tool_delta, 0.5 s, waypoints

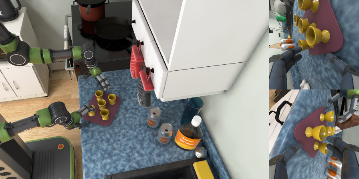R -201 954 596, 54 58 61, 38 -82 44, 66, tips 0 -43 145, 12 41 147, -12 41 147. L -136 953 781, 51 57 -64, -36 82 45, 66, tips 0 43 145, 12 -41 147, -12 -41 147. Camera 1001, 3 77 63, 100 -4 0

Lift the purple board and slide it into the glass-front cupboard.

R513500499499502498499t500502501i500500500m500500500 L505497505500506503499t500499500i500500500m500500500
